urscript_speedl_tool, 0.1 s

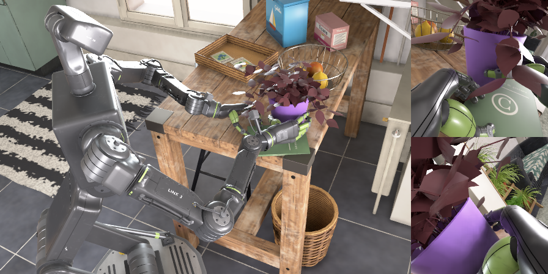R 196 879 1084, 23 24 94, 97 -11 -21, 96, tips 13 -15 121, 20 108 123, 4 109 123, -12 104 121, -28 103 103. L 75 925 1087, 57 57 -60, -79 17 -59, 41, tips 16 -17 124, 21 -73 126, 4 -74 125, -13 -89 121, -34 -117 92. Camera 949, -7 66 75, 99 10 0

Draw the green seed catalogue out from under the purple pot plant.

speedl(in_tool([0.000, 0.000, 0.000, 0.00, 0.00, 0.00]), a=5) # right
rq_move(7) # right
set_thumb([0.000, 0.000, 0.000]) # right
set_index([0.000, 0.000, 0.000]) # right
set_middle([0.000, 0.000, 0.000]) # right
set_ring([0.000, 0.000, 0.000]) # right
set_little([0.000, 0.000, 0.000]) # right
speedl(in_tool([0.000, 0.000, 0.000, 0.00, 0.00, 0.00]), a=5) # left
rq_move(139) # left
set_thumb([0.000, 0.000, 0.000]) # left
set_index([0.000, 0.000, 0.000]) # left
set_middle([0.007, -0.012, -0.010]) # left
set_ring([0.007, 0.015, -0.001]) # left
set_little([0.000, 0.000, 0.000]) # left
